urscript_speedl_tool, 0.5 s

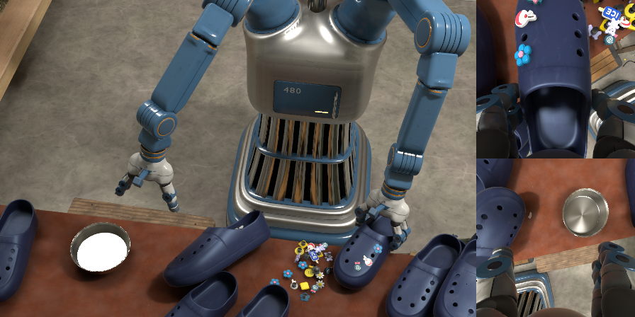R -225 1416 1110, -17 96 -23, -92 -7 39, 112, tips 0 -69 117, 15 66 120, -15 65 120. L 346 1552 1098, -19 94 -28, -78 3 63, 81, tips 0 53 116, 15 -52 118, -15 -51 118. Camera 1613, 0 76 65, 100 1 0

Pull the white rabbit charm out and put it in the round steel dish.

speedl(in_tool([-0.043, -0.036, -0.006, -0.10, 0.27, -0.80]), a=5) # right
rq_move(0) # right
set_thumb([0.000, 0.000, 0.000]) # right
set_index([0.000, 0.000, 0.000]) # right
set_middle([0.000, 0.000, 0.000]) # right
speedl(in_tool([0.000, 0.000, 0.000, 0.00, 0.00, 0.00]), a=5) # left
rq_move(68) # left
set_thumb([0.000, 0.056, 0.008]) # left
set_index([0.000, -0.044, 0.003]) # left
set_middle([-0.001, -0.048, 0.006]) # left
